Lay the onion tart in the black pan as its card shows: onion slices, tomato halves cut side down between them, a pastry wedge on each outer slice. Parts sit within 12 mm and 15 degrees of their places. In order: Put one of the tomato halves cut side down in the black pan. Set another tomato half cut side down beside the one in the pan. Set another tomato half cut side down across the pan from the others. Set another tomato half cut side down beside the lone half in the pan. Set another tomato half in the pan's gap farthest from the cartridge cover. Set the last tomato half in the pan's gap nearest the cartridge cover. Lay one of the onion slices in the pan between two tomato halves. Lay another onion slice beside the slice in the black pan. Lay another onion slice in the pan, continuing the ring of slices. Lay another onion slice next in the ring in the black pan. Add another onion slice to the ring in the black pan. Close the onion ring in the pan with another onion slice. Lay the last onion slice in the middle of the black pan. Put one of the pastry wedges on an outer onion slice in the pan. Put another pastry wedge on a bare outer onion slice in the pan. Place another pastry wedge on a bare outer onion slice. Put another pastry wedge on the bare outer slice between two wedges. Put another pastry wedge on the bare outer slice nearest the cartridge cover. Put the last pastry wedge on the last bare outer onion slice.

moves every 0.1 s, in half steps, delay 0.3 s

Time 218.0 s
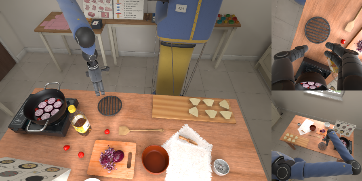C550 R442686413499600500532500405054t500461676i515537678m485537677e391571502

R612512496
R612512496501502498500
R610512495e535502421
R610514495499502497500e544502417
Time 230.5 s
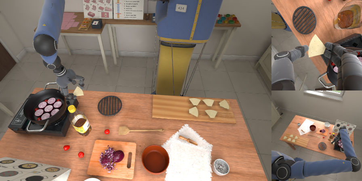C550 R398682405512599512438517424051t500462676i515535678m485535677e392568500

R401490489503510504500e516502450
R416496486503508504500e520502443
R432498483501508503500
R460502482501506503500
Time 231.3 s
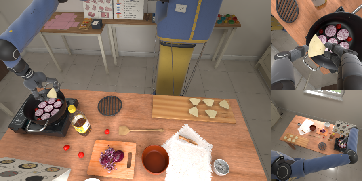C550 R363681399514598513428519433051t500462676i515535678m485535677e397568485

hold
hold
hold
hold
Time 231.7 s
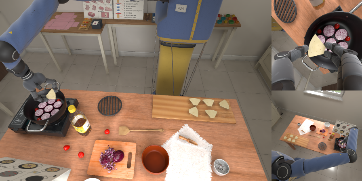C550 R363681398514598513428519433051t500462676i515535678m485535677e397568485

R505496503
R505494503
R505494503
hold
hold
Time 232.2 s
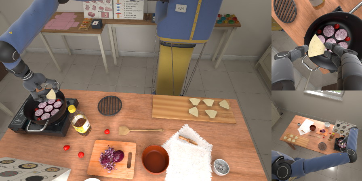C550 R364681398514598513428518433051t500462676i515535678m485535677e397568485

R504518500502498501500
R505538498502496501500
R506546497500496500500
R505546498500496500500
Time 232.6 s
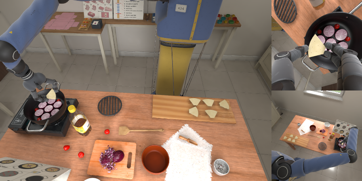C550 R364683398513598513428519433051t500462676i515535678m485535677e397569484

R504546502
R504542502e510524474
R504532502498500499500
R505520503
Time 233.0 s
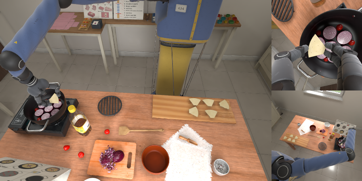C550 R364694397513598515430520431051t500462676i515535678m485535677e398574480

R503510504
R503504504
hold
R504496502
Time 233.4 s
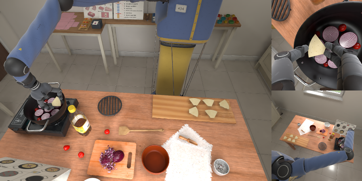C550 R364700397514598514430520431051t500462676i515535678m485535677e398576479

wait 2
Rt500503500m500498500
Rt500501500i500499500m500499500
Rt500499500i500501500m500501500
Rt500498500i500502500m500502500
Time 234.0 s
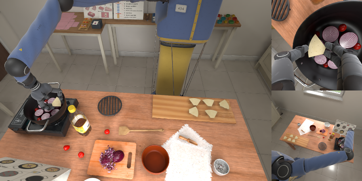C550 R364701397514598514430520431051t500462676i515535678m485535678e398577479

Rt500497500i500504500m500504500
Rt500496500i500505500m500505500
Rt500496500i500506500m500505500
hold
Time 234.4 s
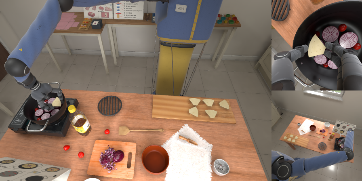C550 R364701397514598514430520431054t500460677i515536678m485537678e398577479

hold
hold
hold
hold
